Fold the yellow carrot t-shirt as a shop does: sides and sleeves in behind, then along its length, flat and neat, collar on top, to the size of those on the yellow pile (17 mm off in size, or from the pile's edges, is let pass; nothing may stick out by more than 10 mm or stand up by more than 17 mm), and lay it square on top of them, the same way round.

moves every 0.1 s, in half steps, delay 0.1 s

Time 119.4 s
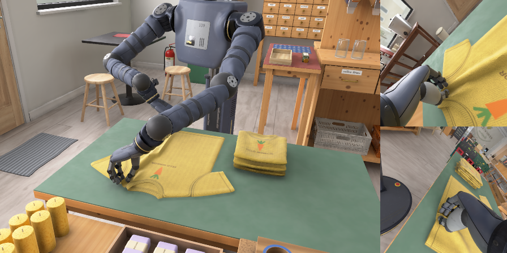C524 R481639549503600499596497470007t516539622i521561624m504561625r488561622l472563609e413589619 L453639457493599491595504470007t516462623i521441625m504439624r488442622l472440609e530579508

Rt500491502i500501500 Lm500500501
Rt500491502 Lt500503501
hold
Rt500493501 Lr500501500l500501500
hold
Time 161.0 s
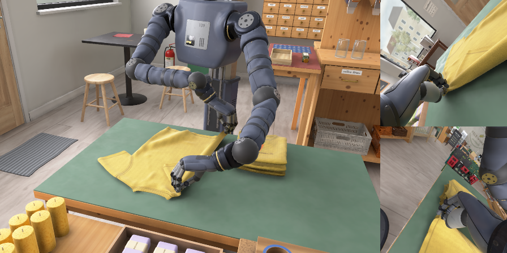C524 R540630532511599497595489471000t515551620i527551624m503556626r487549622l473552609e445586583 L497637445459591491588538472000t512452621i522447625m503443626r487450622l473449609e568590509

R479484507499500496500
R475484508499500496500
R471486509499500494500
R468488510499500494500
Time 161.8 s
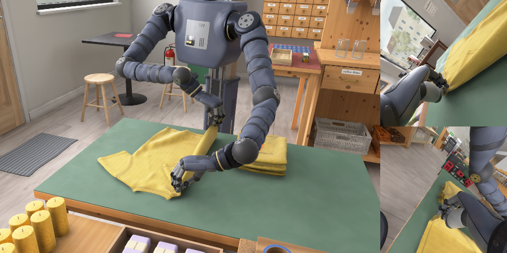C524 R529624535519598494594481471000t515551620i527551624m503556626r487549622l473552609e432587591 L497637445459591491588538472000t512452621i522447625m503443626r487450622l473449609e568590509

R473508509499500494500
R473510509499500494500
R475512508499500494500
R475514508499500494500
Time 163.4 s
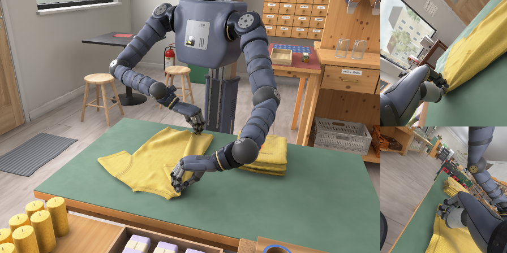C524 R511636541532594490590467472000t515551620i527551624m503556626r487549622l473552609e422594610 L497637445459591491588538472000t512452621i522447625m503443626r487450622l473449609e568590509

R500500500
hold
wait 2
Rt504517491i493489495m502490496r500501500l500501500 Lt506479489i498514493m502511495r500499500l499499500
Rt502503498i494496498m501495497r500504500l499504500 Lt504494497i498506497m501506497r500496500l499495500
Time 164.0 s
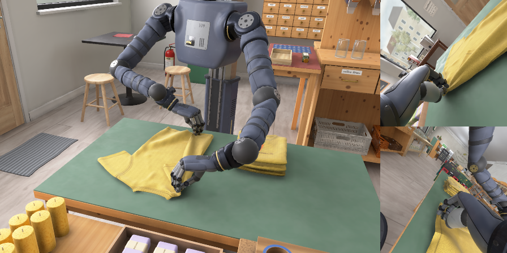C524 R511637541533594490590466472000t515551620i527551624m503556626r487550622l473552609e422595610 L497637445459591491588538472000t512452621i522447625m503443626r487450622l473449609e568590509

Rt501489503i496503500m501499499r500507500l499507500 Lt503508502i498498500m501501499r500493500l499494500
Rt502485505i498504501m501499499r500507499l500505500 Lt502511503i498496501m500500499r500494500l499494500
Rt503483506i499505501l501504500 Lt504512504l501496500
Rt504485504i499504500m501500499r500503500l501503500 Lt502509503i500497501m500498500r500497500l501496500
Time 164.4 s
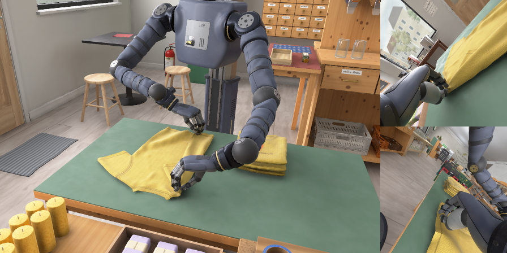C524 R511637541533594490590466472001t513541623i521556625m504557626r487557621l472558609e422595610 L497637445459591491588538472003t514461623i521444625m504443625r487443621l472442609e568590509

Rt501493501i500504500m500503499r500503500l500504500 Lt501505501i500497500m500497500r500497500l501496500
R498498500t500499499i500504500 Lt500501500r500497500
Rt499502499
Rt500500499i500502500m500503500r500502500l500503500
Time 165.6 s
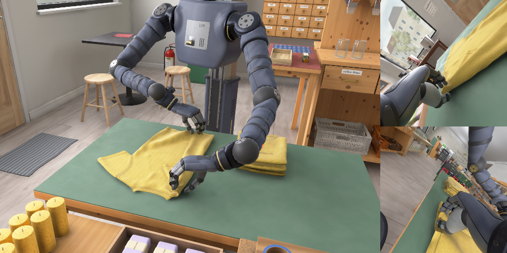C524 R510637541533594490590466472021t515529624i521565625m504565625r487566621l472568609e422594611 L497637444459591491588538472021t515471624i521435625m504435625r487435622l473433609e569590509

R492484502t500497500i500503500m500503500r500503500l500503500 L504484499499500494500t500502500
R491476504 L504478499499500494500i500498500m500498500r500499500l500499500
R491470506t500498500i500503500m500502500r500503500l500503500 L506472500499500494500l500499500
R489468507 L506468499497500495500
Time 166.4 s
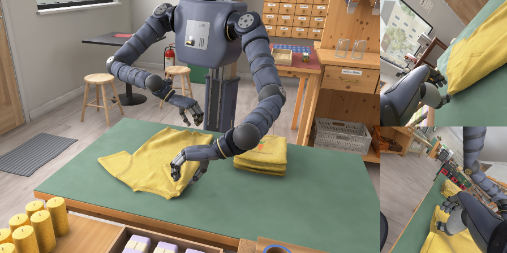C524 R507629543533594490590466472030t515525624i521569625m504569625r487570621l472572609e418591611 L499629444465593489591531472026t515473624i521433625m504432625r487433622l473430609e573588508

Rt500499500
R492500502 L498498507
R483502506500500498500t500499500i500501500m500501500r500501500l500501500 L494500516499500496500e513500503
R471502509 L490500525498500492500
R464502511500500498500t500499500i500501500 L486498533498500492500
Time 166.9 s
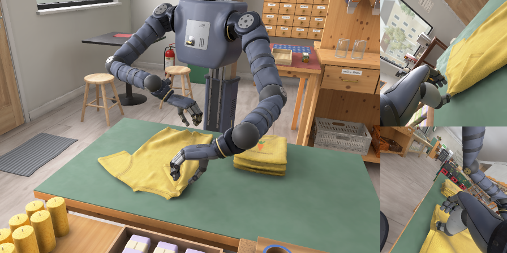C524 R505629543533594490590465472030t515524624i521570625m504570625r487570621l472572609e417591613 L499629445466593489591530472026t515473624i521433625m504432625r487433622l473430609e574588508

R455504516499500496500t500498500i500501500m500501500r500501500l500501500 L484500541499500490500
R447506520499500496500 L479498549499500488500
R439504520499500496500t500498500i500502500m500502500r500502500l500502500 L477500555497502486500
R435504521499500496500i500501500m500501500r500501500e477490545 L474498558497500486500
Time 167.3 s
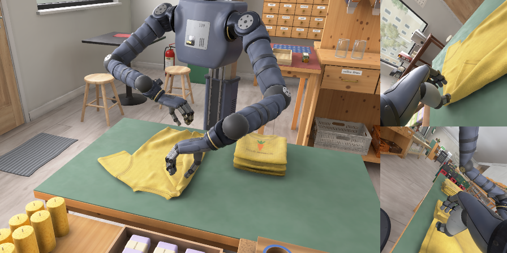C524 R496630546535593489589463472033t515523624i521571625m504571625r487572621l472573609e413591621 L495629454474596488593522471026t515473624i521433625m504432625r487433622l473430609e578589511

R435506521499500496500t501498500i500502500m500502500r500502500l500502500e478488545 L476498558498500486500
R439506520499500496500i500501500m500501500r500501500e482492544 L477498555498500486500
R447504518499500496500t500498500i500502500m500502500r500501500l500502500e487494536 L479500549499500488500
R455504516499500496500t500499500i500501500 L482500542499502490500
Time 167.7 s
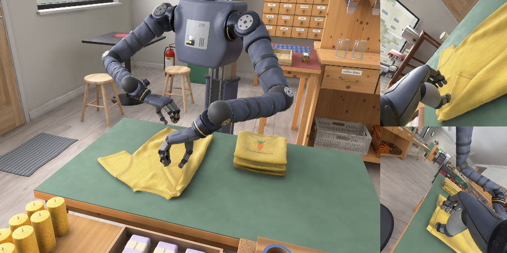C524 R482631551538592488587460473037t515521624i521573625m504573625r487574621l472575609e408589631 L490629466484598485595511471026t515473624i521432625m504432625r487433622l473430609e581590512

R462502512t500499500i500501500r500501500 L484500533498502492500
R470502510500498498500 L488500526499500494500
R481502507 L494500518
R493502504 L498500509500500498500
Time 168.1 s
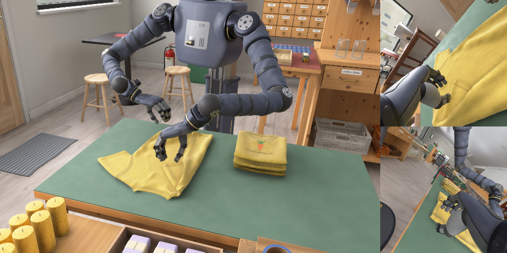C524 R474631553540591487587458473039t515520624i521574625m504574625r487574621l472577609e407588637 L487629473490598484595505470026t515473624i521432625m504432625r487433622l473430609e580590512

hold
hold
R516502492502502510500t500501500r500498500l500498500 L500502500502500500500
R531504486505502519500t500507499i500497500m500498500r500496500l500496500 L500506500i500501500
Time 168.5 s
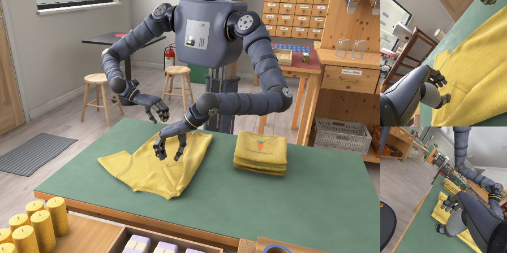C524 R473631554540591487587458473040t515520624i521574625m504574625r487575621l472577609e406588637 L487629475491598484595503470026t515473624i521432625m504432625r487433622l473430609e580590512

R535504485507500521500t500503500m500497500r500497500l501498500 L500512500m500501500
R531504486507500521500t500507499i500496500m500498500r500496500l501496500 L502514501502500500500m500500501r500501500l500501500
R524506490508500523500t501517496i500491498m500495499 L500516502t500496500i500502500m500501500
R517508494505500521500t500500501i500499500m500499500l500497500 L500518502502500500500t500499500i500501500m500501500
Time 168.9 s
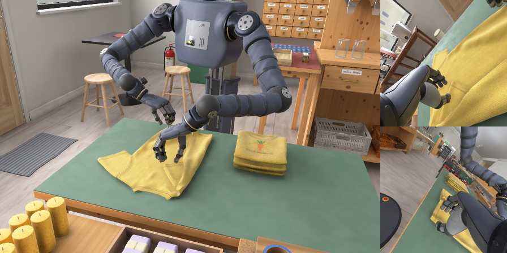C524 R479633551527596492592472471032t515524624i521571625m504572625r487571621l473573609e406586628 L487631475492599485595503470025t515473624i521433625m504433625r487433622l473431609e580591512

R512510497504500517500t500505499i500496499m500497499 L501520504t500497499i500503499m500502499
R506512499503500512500t499493502i500501501m500498501 L501520504502500501500t500501500i500501500m500501500l500501500
R504512499502500510500t500501500m500499500 L500518502i500499500
R502516500502500508500t500495501m500499501r500499500e502494485 L500514502502500500500
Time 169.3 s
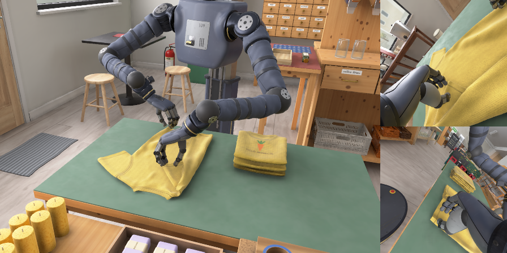C524 R481635550514599495594485470021t515531623i521566624m504569624r487569621l473570609e407584622 L487635475492599486595504470021t515470624i521436625m504434625r487433622l473431609e580592513

R502518500502500508500 L500512502i500499500
R502516500502500508500 L500510502
R502510500501500506500
hold
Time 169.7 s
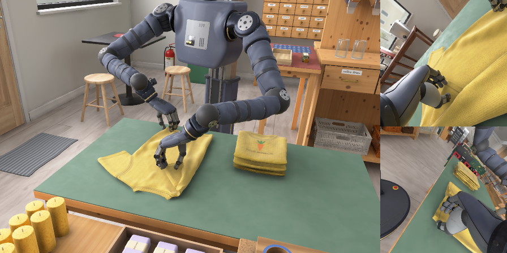C524 R481638550508600497595491470025t515527624i521567625m504568626r487568621l473570609e408583619 L487638476492599488595504470023t515472624i521434625m504434625r487433622l473432609e579593514

hold
hold
R500500502 L500500500
R500502502r500498500l500497500 L500502500t500499500i500502500m500502500r500502500l500501500
Rt501507499i500496499m500497499r500494500l500493500 Lt500492498i500504499m500503499r500506500l500505500
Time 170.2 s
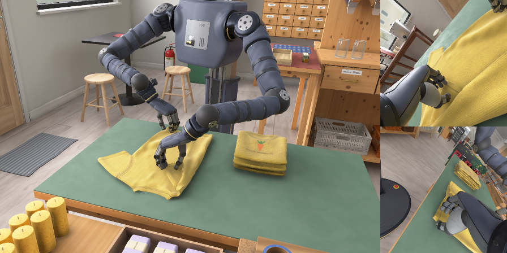C524 R481639550507600498595493470026t515526624i521567625m504568626r487568621l473570609e408583619 L487638476492599488595504470023t515472624i521434625m504434625r487434622l473432609e579593514

Rt501515496i499492498m500495498 Lt501483495i500508498m500505498l500505500
Rt502520494i499490497m500494498 Lt502479493i500510497m500506498r500504500l500505500
Rt502518493i500490497m500494498r500498500l500498500 Lt502483494i500509497m500505498r500502500
Rt501510496r500498500l500498500 Lt501492497m500504499r500502500l500502500
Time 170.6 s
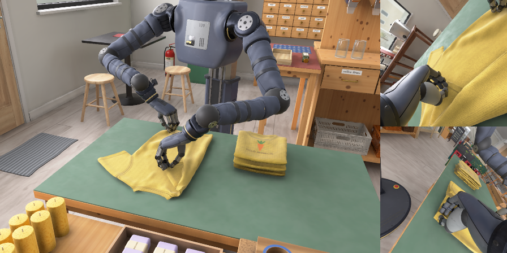C524 R481639550507600498595493470002t517543620i520558623m504562624r487562621l472564609e408583619 L487639476492599488595504470000t516454619i521443623m504440623r487439622l472438609e579593514

Rt501508497i500494498m500496499r500497500l500498500 Lt500499500i500503499m500502500r500503500l500502500
Ri499493499l500498500 L502500500t499515506i500496503m500496503r500498500l500497500
Rt501512496i499491498m500496500r500498500l500498500 Lt499510505i500496502m500497502r500502500l500502500
Rt501512495i500490497r500498500l500498500 Lt499510504i500498501r500498500l500499500
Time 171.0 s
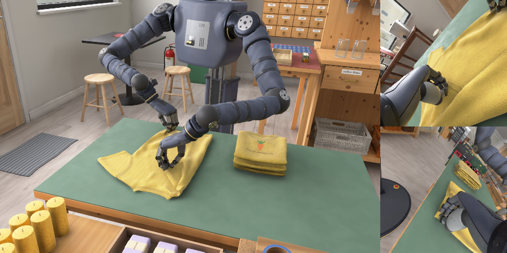C524 R481639550507600498595493470000t517544620i521558624m504558623r487559621l472561609e408583619 L487639476492599488595504470004t516460622i521441625m504441625r487440622l472438609e579593514

Rt501514494i500489496m501495499r500497500l500497500 L502498500t500503501i500499500r500501500l500502500
Rt501512495r500497500l500497500 Lt500496499i500502500m500501500r500504500l500503500
Rt501515494i499487496 L502500500t501488496i500506498m500503499l500504500
Rt501517492i499486495m500495498r500498500 L504500499t502480492i499511496m500505498
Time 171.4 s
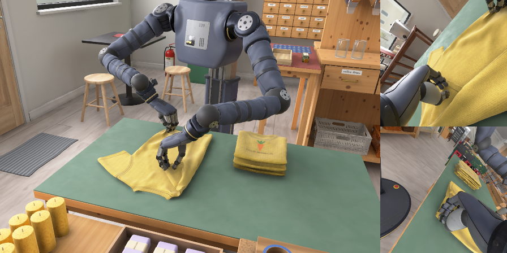C524 R481639550507600498595493470000t517545620i521559624m505557624r487556621l472558609e408583619 L488638476492599488595504470006t515462623i521441625m504441625r487443622l472441609e579593514

Rt502520490i499484494m500493498l500499500 Lt504474487i499514494m500507497
Rt502522488i499482493m500492497r500498500l500498500 L504500499t504477487i499513494m500506497
Rt502523488 Lt504482491i499512495m500504498l500501500
Rt502524487i499481492 L504500499t500509506i500500502m500501503r500505500l500505500
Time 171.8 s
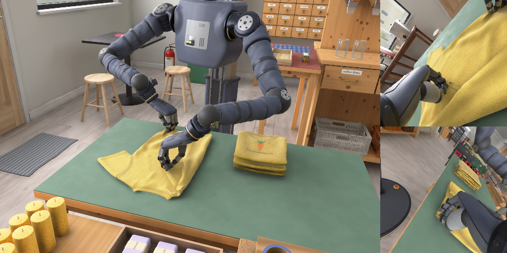C524 R481639550507600498595493470000t517545621i521559625m504556624r487554621l472556609e408583619 L488638475492599488595504470000t515450619i521444624m504446623r487445622l472443609e580593514

Rm500492497r500499500l500499500 L504500499t500508506m500500503
Rt502524487i498480492 Lt500504504i501503501m500502502r500506500l501505500
Rr500499500l500499500 Lt500497501i500506500m500505500r500504500l501504500
Rt504522488m501491496r500498500l501498500 Li500507500m500506500
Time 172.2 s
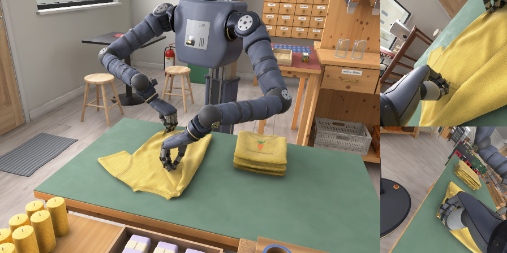C524 R481639550507600498595493470000t515548620i523556625m503556625r487553622l472555609e408583619 L489638475492599488595504470000t514457625i521444626m504447626r487451622l472449609e580593514

Ri497482492m501490496 Li500508498m500506499l500502500
Lt502487496i499508497m501504498
Rt504523488 Lt503472489i498514494m501507496
Rr500499500l500499500 Lt506460480i498519491m501510494
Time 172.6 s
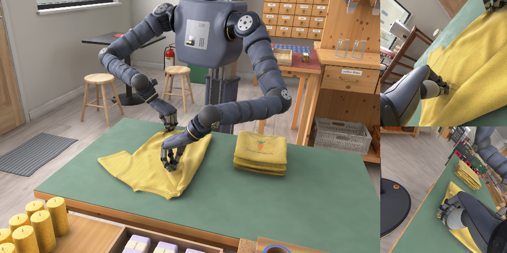C524 R481639550507600498595493470000t516549620i525553624m503556625r487551622l473553609e408583619 L489638475492599488595504470000t514457626i521450625m504451626r487453622l473451609e580593514

Ri495485493m501489495 Lt507459478i498520490
Rt504523487r500499500
Rl500499500 Lt508464480
Ri493486494m502488495r500499500 Lt507468481i497520490
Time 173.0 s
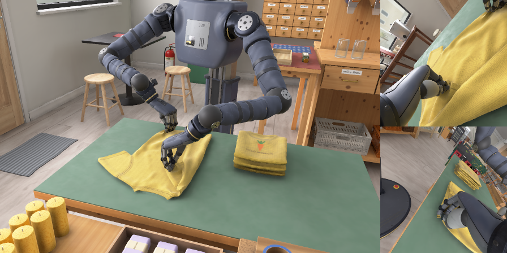C524 R481639550507600498595493470000t516549620i527551624m503556625r487550622l473552609e408583619 L489639475492599488595504470000t513448623i522450625m502451625r487453622l473451609e580593514

Ri493487494
Ri496485493 L500498500t507471484i497518491m503509495l500499500
Ri499483492 L498496500t505485492i498510495m503504497r500496500l499496500
R500502500m500486493l500499500 L496494501t503503500i499501499m502500499r500494500l499495500
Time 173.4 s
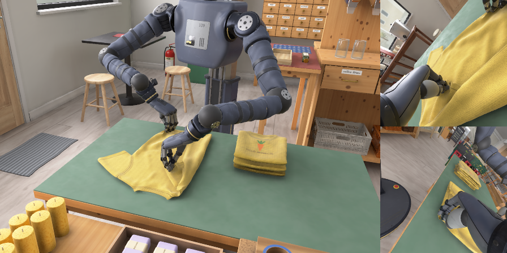C524 R481639550507600498595493470000t513550620i525550624m505557627r487549622l473551610e408583619 L489638475492599488595504470000t513447623i522450625m502450626r487453622l473451609e580593514

Ri494489494r500499500 L495494503t502519502i500489501m500491500r499484502l500487500
Lt502513502i500496500m500496500r500495500l500495500
Rt506523487 L497498503t502520503i500490500m501492500r501492499l500492500
Ri494491495 L497500503t501508501i499497500r501499499l501497500
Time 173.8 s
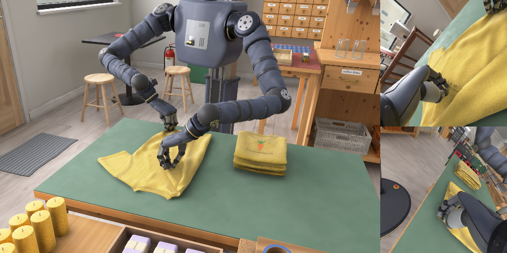C524 R481639550507600498595493470000t512550620i526547623m503557626r487548622l473550610e408583619 L488637476492599488595504470002t515460624i522443626m503444625r487442622l472441609e580593514

Lt500509500i499492500m500491500r500493500l500492500
Ri494490495 L498500500t500504500i500497500m500495500r500496500l500495500
Ri496488494 L498502500t500506500i500494500m500493500r500494500l500494500
L498502500
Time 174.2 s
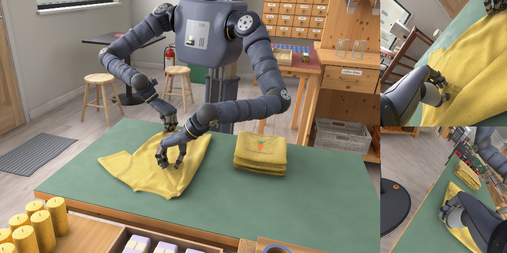C524 R482639550507600498595493470000t509551620i519549623m503558627r487548622l473550610e408583619 L488637476492599488595504470019t515470625i521436626m504436625r487436622l472433609e580593514

Ri500486493
Ri499486493 Ll500499500
hold
Ri497490495
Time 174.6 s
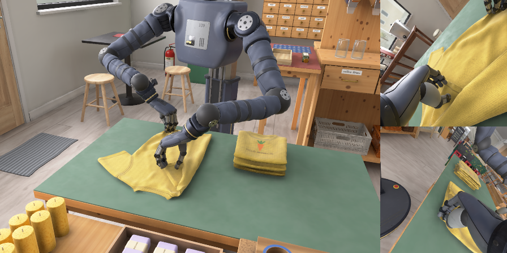C524 R481639550507600497595493470000t509551620i522547623m503558627r487548622l473550610e408583619 L487638476492599488595504470026t515473624i521433626m504432625r487432622l472431609e580593514

Ri498489494m502484493
Ri499488494 L500502500
L500504500
Ri499495498 L500506500
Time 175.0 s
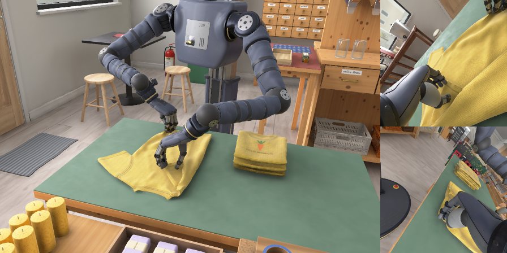C524 R482639550507600497595493470000t511553619i521540619m503559627r487548622l473550610e408583619 L488638476492599488595504470026t515473625i521433626m504432625r487432622l472431609e580593514

Ri499499499m502483492l500499500 L500506500
Rr500499500 L500506500
Ri498497498
Ri498495497
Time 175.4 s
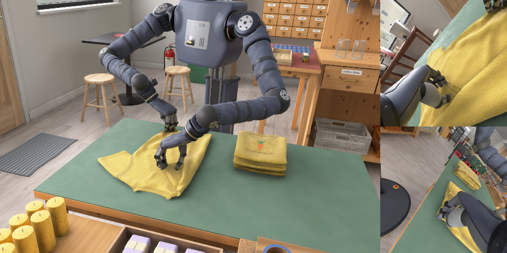C524 R482639550507600497595493470000t513556618i521542620m504559628r487548622l472549610e408583619 L488639476492599488595504470026t515473624i521433626m504432625r487432622l472431609e579593514

hold
hold
Ri498498499 Lt500499500i500501500m500502500r500501500l500501500
L502502500i500502500
Ri498497498 Lt500497499m500501500r500504500l500504500
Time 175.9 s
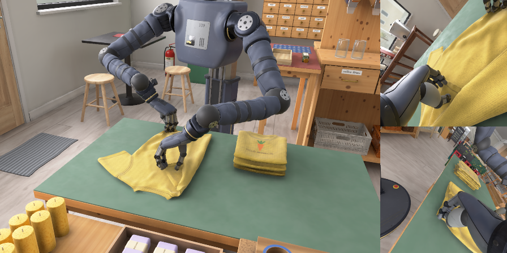C524 R481639550507600497595493470000t513556618i522541620m504559628r487547622l472549610e408583619 L488639476492599488595504470026t515473624i521433626m504433625r487433622l472431609e579593514

Ri499494497 L502502500t501487497i500507498m500502499r500506500l500506500
L502502500t502479494i500511497m500504499
Lt502481494i500511497m500505499
Lt502484493i500510497m500505498r500502500l500502500
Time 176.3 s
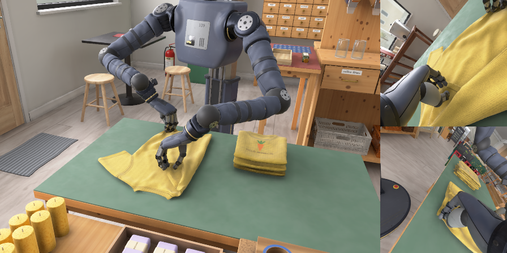C524 R482639550507600497595493470000t510555618i519542620m503560628r487547622l472549610e408583619 L488639476492599488595504470009t515461622i521440624m504436624r487438622l472436609e580593515

L501500498t501493497i500506498m500504499r500503500l500503500
Lt501496499r500503500
L502500500l500502500
L502500500t501495499i499506498m500502500r500502500l500502500
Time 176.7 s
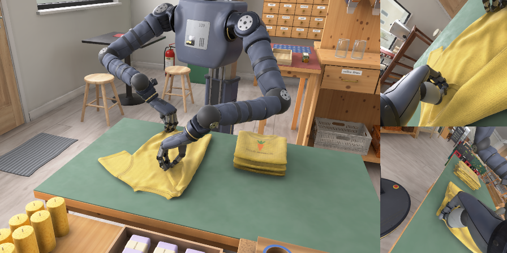C524 R481639550507600497595493470000t510555618i519541620m503560628r487547622l472549610e408583619 L488639476492599488595504470000t516452618i521444623m504441623r487441622l472439609e580593515

Li499507498r500502500
L502500500t502493498i499508498m500502500r500502500l501502500
L502500500t502489495i499511496m500504499r500502500l501502500
L502500500t502490495r500502500l500502500
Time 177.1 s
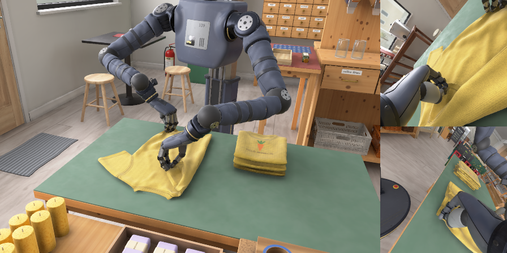C524 R482639550507600497595493470000t510555618i519541620m504560628r487547622l472549610e408583619 L488639476492599488595504470000t515451619i521444624m504443623r487443622l472441609e580593515

Lt502490495i499512496r500502500l500502500
L502500500t503488494i500513495m500503499
Lt500513505i501499501m500497502r500499500l500499500
Lt501503502i500503499m500499501r500501500l500501500
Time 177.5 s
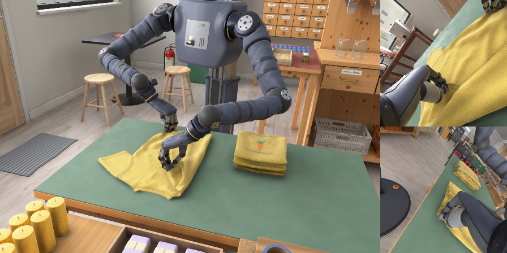C524 R482639550507600497595493470000t509555618i519541620m504560628r487547622l472549610e408583619 L489639476492599488595504470000t515450619i521444625m504445623r487446622l473444609e581593515

Lt500510505i499500501m500498502r500502500l500502500
Lt500502503i500503501m500503501r500506500l500505500
L502500500i500504501r500506500l500505500
Lt500497501i500506500m500505500l500505500
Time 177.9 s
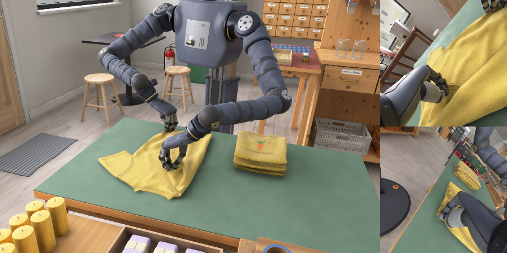C524 R482639550507600497595493470000t509555618i519541620m504560628r487547622l472549610e408583619 L489639476492599488595504470000t515459624i521445626m504444625r487448622l472446609e581593515

Lt500495500i500507498m500505500
Lm500505500
Lm500505500
Rt509517490 Lt502482494i499509496m500505498
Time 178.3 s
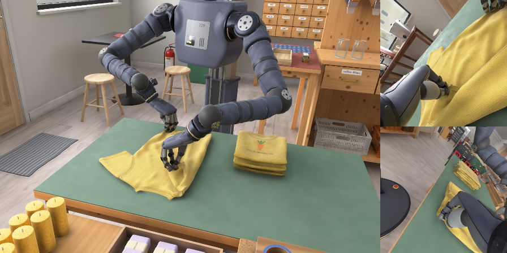C524 R482639550507600497595493470000t509555618i519541620m504560628r487547622l472549610e408583619 L489639476492599488595504470000t514458626i521450626m504449626r487452622l472451609e581593515

Lt504468487i498516493m501508496
Lt506458478i497521489m501510494
hold
hold
